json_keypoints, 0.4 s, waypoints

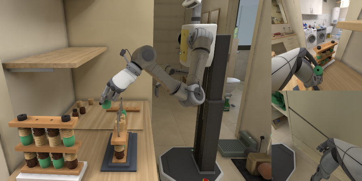R 223 -246 842, -38 0 -93, 93 2 -38, 104, tips 9 -10 133, 25 112 135, 7 113 135, -11 113 131. L 577 673 1138, 50 -23 -84, -37 -93 3, 19, tips 15 -26 134, 18 -74 136, 7 -48 68, -11 -47 60. Base. Camera 446 1361 1400, 2 -95 -31, -100 -2 -1
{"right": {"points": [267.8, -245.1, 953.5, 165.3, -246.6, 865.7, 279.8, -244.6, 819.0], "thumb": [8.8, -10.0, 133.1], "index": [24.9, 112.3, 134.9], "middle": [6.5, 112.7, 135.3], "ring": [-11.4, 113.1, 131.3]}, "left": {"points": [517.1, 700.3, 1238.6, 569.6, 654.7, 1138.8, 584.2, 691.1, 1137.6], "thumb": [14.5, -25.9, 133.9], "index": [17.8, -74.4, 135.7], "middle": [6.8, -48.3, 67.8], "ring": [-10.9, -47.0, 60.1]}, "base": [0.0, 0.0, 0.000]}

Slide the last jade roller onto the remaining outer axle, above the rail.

{"right": {"points": [267.3, -245.8, 953.6, 165.4, -247.2, 865.0, 280.3, -245.5, 819.2], "index": [24.9, 112.2, 134.9], "middle": [6.5, 112.7, 135.4], "ring": [-11.4, 113.1, 131.4]}, "left": {"points": [466.5, 752.5, 1254.8, 523.9, 717.6, 1154.7, 531.5, 740.7, 1153.9], "thumb": [18.5, -52.9, 125.9], "index": [20.3, -49.3, 127.5], "middle": [6.8, -48.1, 67.6], "ring": [-10.9, -47.1, 60.1]}, "base": [0.0, 0.1, 0.000]}
